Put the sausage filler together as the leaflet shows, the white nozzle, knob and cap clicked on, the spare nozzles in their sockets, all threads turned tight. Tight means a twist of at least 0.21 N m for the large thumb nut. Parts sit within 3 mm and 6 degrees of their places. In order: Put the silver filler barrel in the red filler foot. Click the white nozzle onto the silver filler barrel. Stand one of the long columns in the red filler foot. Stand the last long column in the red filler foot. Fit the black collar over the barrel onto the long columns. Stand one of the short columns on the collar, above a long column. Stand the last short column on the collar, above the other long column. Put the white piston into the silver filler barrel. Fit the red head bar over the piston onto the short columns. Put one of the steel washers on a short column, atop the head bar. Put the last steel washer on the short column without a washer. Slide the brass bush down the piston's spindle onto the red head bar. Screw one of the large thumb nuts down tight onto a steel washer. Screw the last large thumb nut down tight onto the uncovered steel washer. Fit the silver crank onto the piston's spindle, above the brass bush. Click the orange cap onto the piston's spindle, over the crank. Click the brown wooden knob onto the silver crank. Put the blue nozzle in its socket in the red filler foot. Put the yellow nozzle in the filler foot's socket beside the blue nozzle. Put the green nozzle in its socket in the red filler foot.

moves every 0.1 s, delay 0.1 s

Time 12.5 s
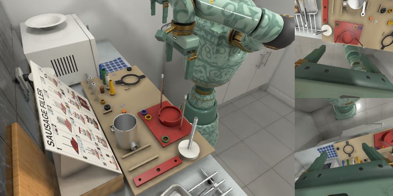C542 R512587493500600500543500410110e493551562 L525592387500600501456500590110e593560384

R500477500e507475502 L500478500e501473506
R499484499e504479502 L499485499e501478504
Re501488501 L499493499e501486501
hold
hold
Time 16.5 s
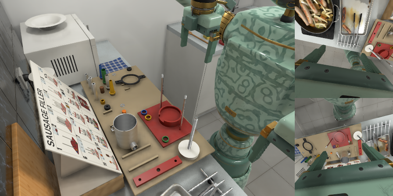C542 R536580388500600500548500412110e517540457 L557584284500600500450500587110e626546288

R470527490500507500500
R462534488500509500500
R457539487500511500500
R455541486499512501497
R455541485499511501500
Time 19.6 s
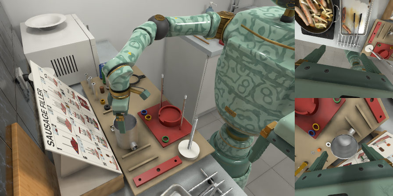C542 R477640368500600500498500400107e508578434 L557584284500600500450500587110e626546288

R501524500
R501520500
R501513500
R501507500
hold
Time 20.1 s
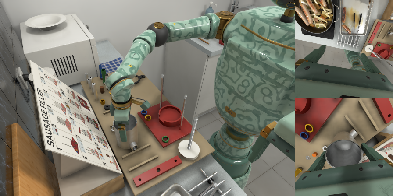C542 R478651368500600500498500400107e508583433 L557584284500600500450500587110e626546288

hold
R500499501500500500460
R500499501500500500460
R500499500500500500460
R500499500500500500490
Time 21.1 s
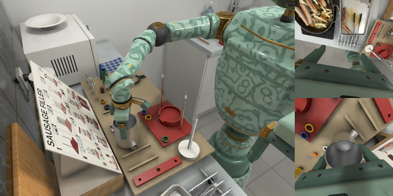C542 R477648368500600500498500400090e508581433 L556584284500600500450500587110e626546288

hold
hold
R500498500
hold
R502497501500501500500
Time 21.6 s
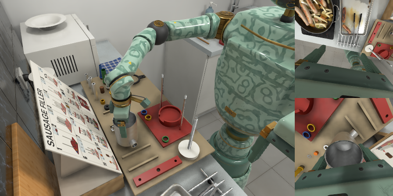C542 R477647368500600500498500400090e508580433 L557584284500600500450500587110e626546288

R507491504500508500500
R513483508500516500500
R522473513500525500500
R529467517500533500500
R534467519500538500500e495486530
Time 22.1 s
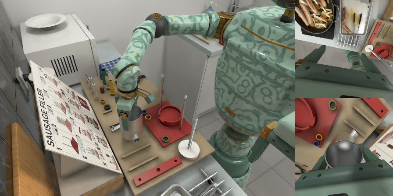C542 R484639372500600500470500405090e506576440 L556584284500600501450500587110e626546288

R537472521500540499500
R540482523500540499500
R544491525501540499500
R546501526501540499500
R544509525501539500500
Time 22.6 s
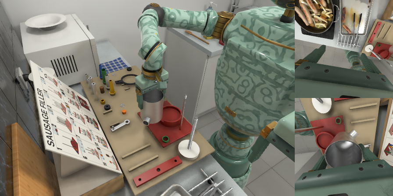C542 R507629385500600500410500457090e504573459 L557584284500600501450500587110e626546288

R540513523500535500500
R534513519500530499500
R525511515500523499500
R517508510501515499500
R509504505501508499500
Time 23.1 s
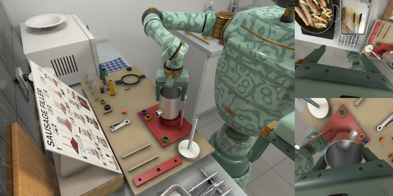C542 R522635394500600500400500503090e503579465 L557584284500600500450500587110e626547288

R504500501
hold
hold
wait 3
R500500501
R500502501499500501500
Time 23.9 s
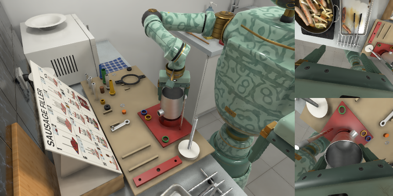C542 R524636394500600500400500507090e503580465 L557584284500600500450500587110e626546288

R501504501
R501504501
R501504500
R500503500
R500503500
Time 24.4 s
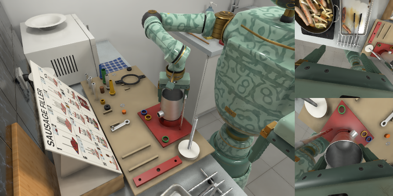C542 R524639395500600500400500507090e503581465 L557584284500600500450500587110e626547288

R500503501
R501504501
R501504500
R501504500
R500503500
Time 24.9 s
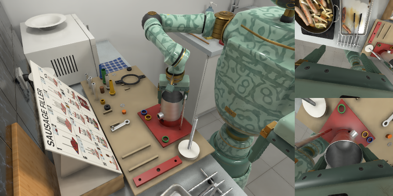C542 R524641395500600500400500507090e503583465 L557584284500600500450500587110e626546288

R500502501
hold
hold
R501499500
hold
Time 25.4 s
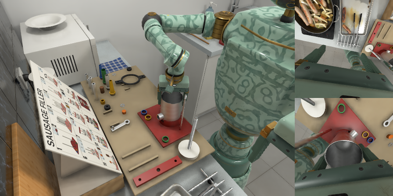C542 R524642395500600499400500508090e503583465 L557584284500600500450500587110e626546288

R501500500500500500515
hold
hold
hold
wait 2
R500490501
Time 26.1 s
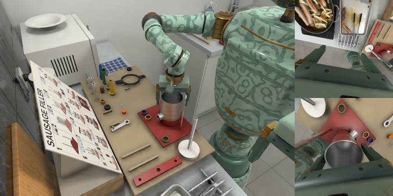C542 R524642395500600499400500508105e503584465 L557584284500600500450500587110e626547288

R500480501
R500473500
R499472500
R493476502498501502500
R483481505496503504492
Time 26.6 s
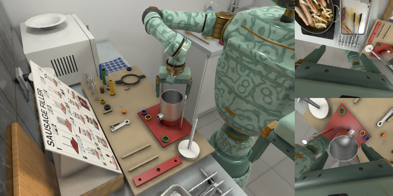C542 R522630395499600498400499508105e503576467 L557584284500600500450500587110e626546288

R469485509494506506500
R456487511491508508494
R448488513488509510500
R444488516487510511493
R444489520487510511500
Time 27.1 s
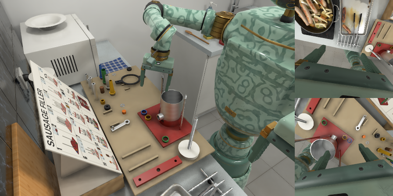C542 R498623401483597482404487524083e507576484 L557584284500600500450500587110e626547288

R446491525486510511492
R449493531485510510500
R453495536485509510493
R458499540484509510500
R463504543483509509493
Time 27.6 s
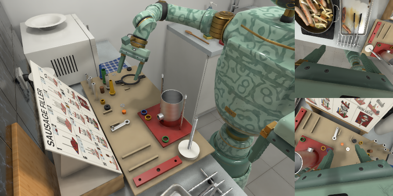C542 R472620418461584462413480545068e518583507 L557584284500600500450500587110e626547288

R470513544483509509500
R476521545482508508493
R483528543482507508500
R488533542482507508493
R491536541482507507500
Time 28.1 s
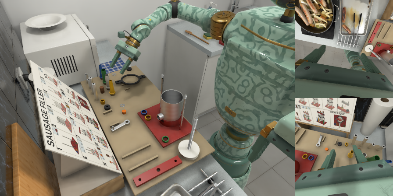C542 R459632441444562445423486563047e537585526 L557584284500600500450500587110e626547288

R492536540482506506494
R493535537483504505500
R493531532485503505500
R489526521489503504500
R485521509492502503500
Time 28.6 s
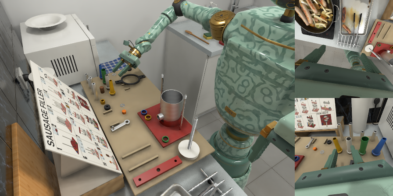C542 R454649458435539435429499571041e541586528 L557584284500600500450500587110e626547288

R485515498495501502500
R487509493498501501497
R493504494
R498501498
hold
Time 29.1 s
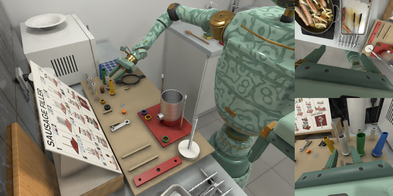C542 R449654457433535434430501572038e535590524 L557584284500600500450500587110e626546288

R500499500
hold
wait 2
R495502496
R489504491
R486506488
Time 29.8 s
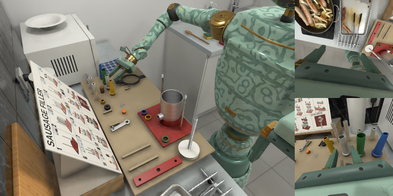C542 R448655456433535434430501572038e534591523 L557584284500600500450500587110e626546288

R486506488
R489505490
R493503493
R497502497
hold
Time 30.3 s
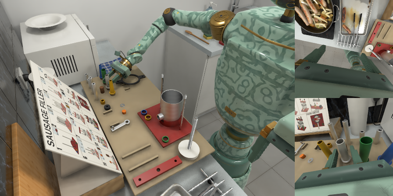C542 R442658450433535434430501571038e528595518 L557584284500600500450500587110e626546288

hold
R500499500500500500462
hold
hold
hold
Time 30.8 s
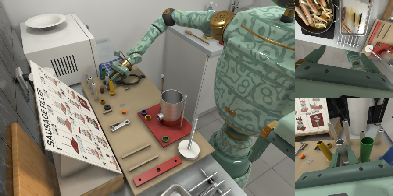C542 R442658450433535434430501572021e528595518 L557584284500600500450500587110e626546288

R501499500
R501493501
R500488501
R500489500
R501494500
hold
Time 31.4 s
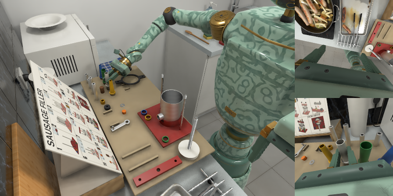C542 R442654450433535434430501572021e530593519 L557584284500600500450500587110e626546288

R500499500
hold
hold
R503489501
R506478502
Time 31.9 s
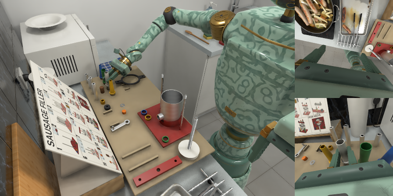C542 R442654450433535434430501571021e530593519 L557584284500600500450500587110e626546288

R514473505500500499500
R522475506501500498500
R525482500503499496500
R525491489505499492500
R523498476508500487500
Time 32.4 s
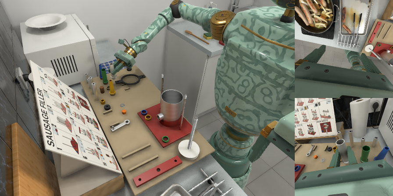C542 R452642451436542436430502572021e539586527 L557584284500600500450500587110e626546288

R523503466511501484500
R524504461513501482500
R525504460514501480500e472502480
R525504460514502480500e466499472
R525503460514502481500e464497467
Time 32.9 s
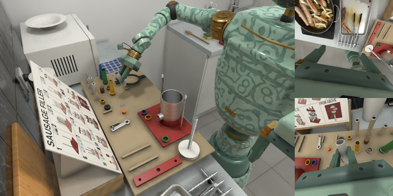C542 R465643431454574451434508574021e528587518 L557584284500600500450500587110e626546288

R526504461515502480500
R526503461515502480500
R526503461515503481500
R526502461515503481500
R526501462515503481500
